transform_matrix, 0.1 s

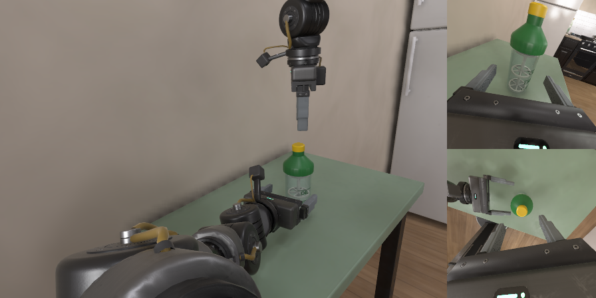R 457 -351 252, 1 0 -100, 37 -93 0, 70. L 466 -303 84, -2 -98 -18, -100 2 0, 100. Camera 247 249 432, 55 -76 -36, -83 -56 -9
right matrix: 0.927 0.374 0.006 0.457 0.374 -0.927 -0.001 -0.351 0.005 0.004 -1.000 0.252; gripper: 0.070
left matrix: -0.004 -1.000 -0.022 0.466 -0.176 0.023 -0.984 -0.303 0.984 0.000 -0.176 0.084; gripper: 0.100

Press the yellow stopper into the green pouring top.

right matrix: 0.928 0.373 0.003 0.424 0.373 -0.928 -0.003 -0.347 0.002 0.004 -1.000 0.276
left matrix: -0.003 -1.000 -0.027 0.467 -0.174 0.027 -0.984 -0.262 0.985 0.001 -0.174 0.094
